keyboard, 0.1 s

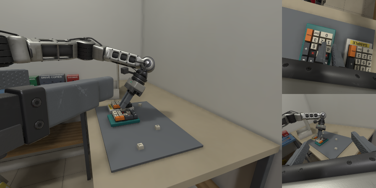R -91 34 151, 35 7 93, 94 0 -35, 110. L -77 232 607, -52 83 -20, -36 0 93, 15. Camera 299, 0 28 96, 100 -2 0

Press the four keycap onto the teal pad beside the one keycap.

L> d1 f2 s1 x7
